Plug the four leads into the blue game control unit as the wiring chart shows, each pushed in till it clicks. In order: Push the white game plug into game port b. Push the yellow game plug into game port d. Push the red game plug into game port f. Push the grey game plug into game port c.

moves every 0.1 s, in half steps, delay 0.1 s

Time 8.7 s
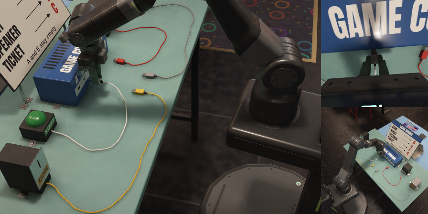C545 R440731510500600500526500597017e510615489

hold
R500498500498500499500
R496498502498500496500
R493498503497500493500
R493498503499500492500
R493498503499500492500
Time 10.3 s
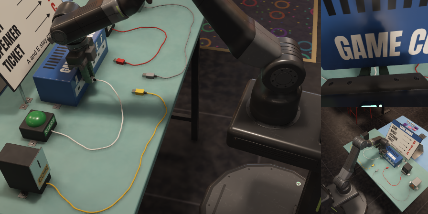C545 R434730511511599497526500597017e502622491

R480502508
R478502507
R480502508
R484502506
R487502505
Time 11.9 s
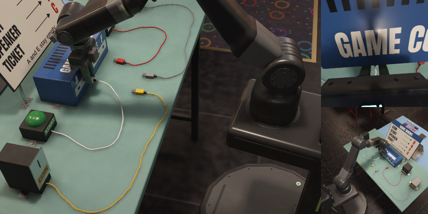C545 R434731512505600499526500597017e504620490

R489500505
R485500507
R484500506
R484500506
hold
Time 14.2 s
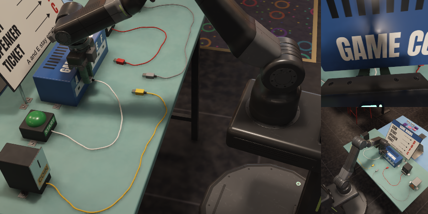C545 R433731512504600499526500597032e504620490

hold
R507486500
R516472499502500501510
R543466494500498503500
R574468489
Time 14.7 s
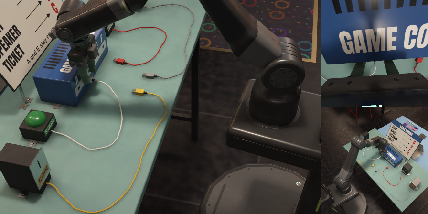C545 R435727512504600499525500597046e506618490

R592478487499498502500
R598492486502496501500
R598504486502496501500
R595510486500496503500
R584514488500496503500
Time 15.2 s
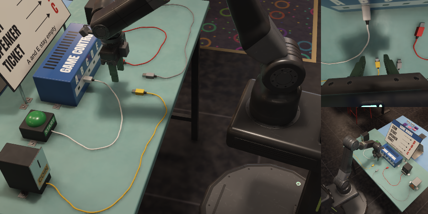C545 R461724508501600500523500597046e524605488

R570516491499496502500
R549514493
R530508496502498501500
R513504499
hold
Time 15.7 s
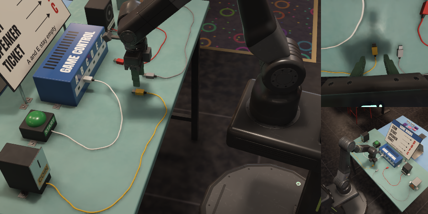C545 R475728506499600500519500598046e533600487

hold
R503498500
R503500500
R500508500
R499520502
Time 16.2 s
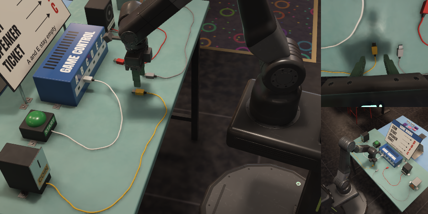C545 R475728506500600500520500598046e533600487

R499536502
R499546502
R500546503
R502536501
R503524500
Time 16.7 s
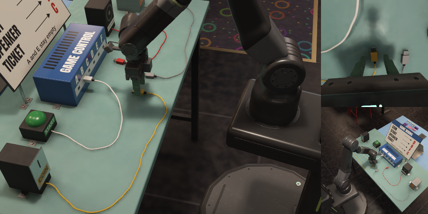C545 R474739507500600500520500598046e525604487

R503514500500500500460
R502506501500500500460
R500502500500500500460
hold
R503498500500500500467
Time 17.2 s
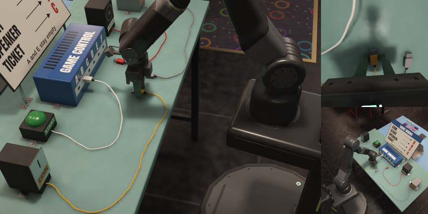C545 R474742507500600500520500598023e522606488

hold
hold
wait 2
R502484501
R499466502
R494440508
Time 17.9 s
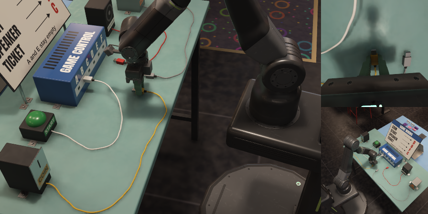C545 R474740507500600500520500598017e523606488

R485426518500502500500
R465438539500504500500
R447462558500504500500
R436484567500504500500
R433498568500504500500
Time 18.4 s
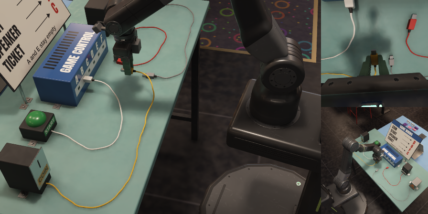C545 R464726517500600500522500598017e528603491

R432508562
R434516552502502501500
R445520537502504501500
R457520523
R471516514
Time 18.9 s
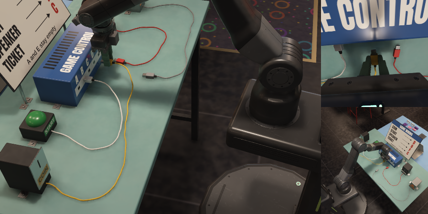C545 R446729531501600500525500597017e514613499

R484510506
R494504501
hold
hold
R500498500
R496498502499502502500
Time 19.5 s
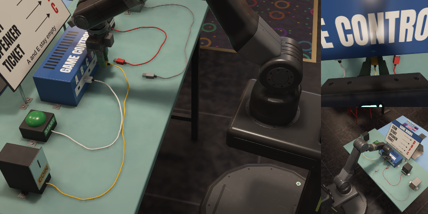C545 R443732532500600500525500597017e510617500

R492498501
R492498501500500503500
R492498501
R490498503
R490498503
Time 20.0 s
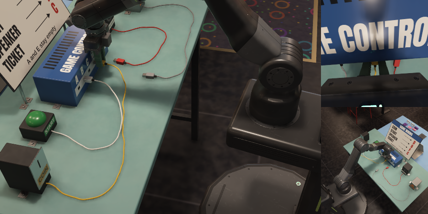C545 R441732533499600500526500597017e509617500

R490498503
R488498504
R488496504
R484498506
R484498506
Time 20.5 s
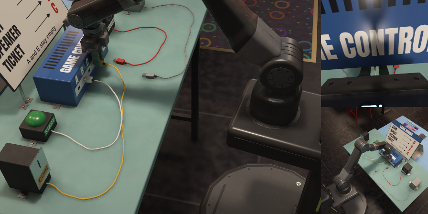C545 R439732533500600499526500597017e507619501

R488498504
R493498503
R496498502
R500498500
R503498500
R506498499
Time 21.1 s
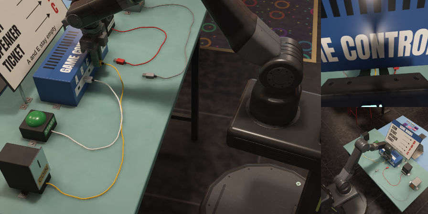C545 R438732533499600500526500597017e507619501

hold
hold
R506496499500500500519
hold
hold
hold
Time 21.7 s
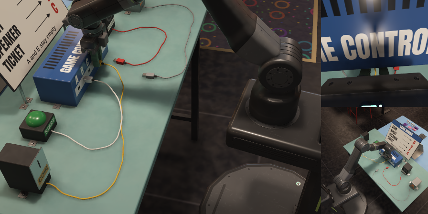C545 R438732533498600500526500597017e507619501

hold
R500500500
R503494500
R508476499
R524462507500502500510
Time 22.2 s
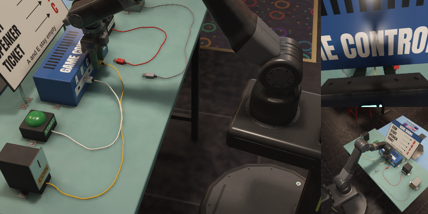C545 R438731533499600500526500597036e508618501

R549462532500508500500
R566478552500512497500
R565500553500512497500
R552516544500512500500
R535518527500510500500
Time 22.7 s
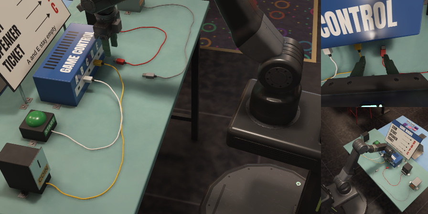C545 R451725542499600500533500594046e516612504

R520512514501506498500
R509506504
R504500501500502500500
hold
R501498498
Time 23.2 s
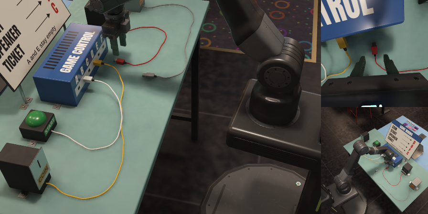C545 R456728547500600500538500592046e517612507

hold
hold
R501500498
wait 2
R500510500
R497522500
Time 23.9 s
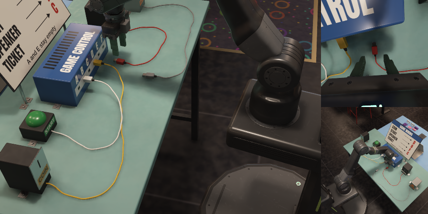C545 R456728546500600500538500592046e517612507

R496536502
R499546502
R502544501
R501534498
R501522498
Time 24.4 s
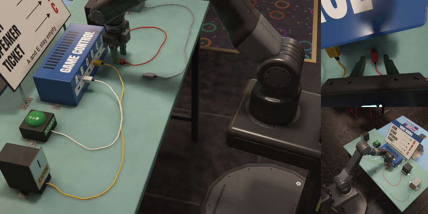C545 R455739547500600500538500592046e512617509

R503514500500500500460
R502506501500500500460
R500502500500500500460
R501500498500500500460
hold
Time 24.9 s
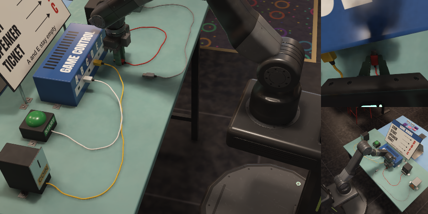C545 R455742547500600500538500592017e510619510

hold
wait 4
R501486498500498500500
R500470500
R500446503500494500500
R501430506500492500500
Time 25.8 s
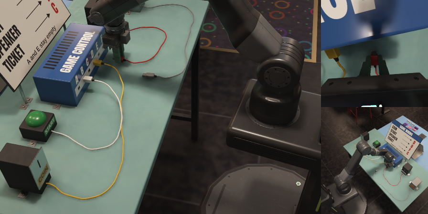C545 R455738547500600500537500593017e511617509

R493440517500492500500
R480464528500490500500
R476496527500490500500
R477520518500490500500
R483522510
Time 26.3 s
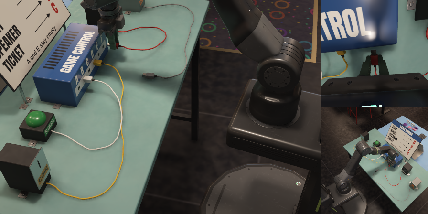C545 R450729552500600499528500596017e514616510

R490514503502498501500
R497504500502498501500
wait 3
R501498498
R496498499
R492498501
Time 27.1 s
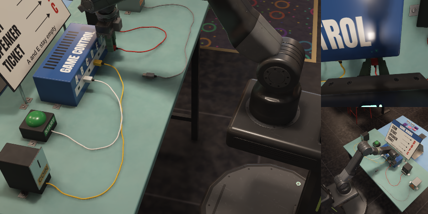C545 R448732553500600500526500597017e511619511

R490500503
R492500501
R492498501
R490498503
R488498504
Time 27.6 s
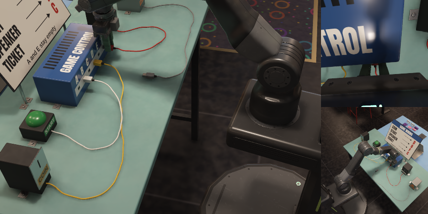C545 R446732554500600500526500597017e509620512

R488498504
R486498502
R482500505
R482500505
hold
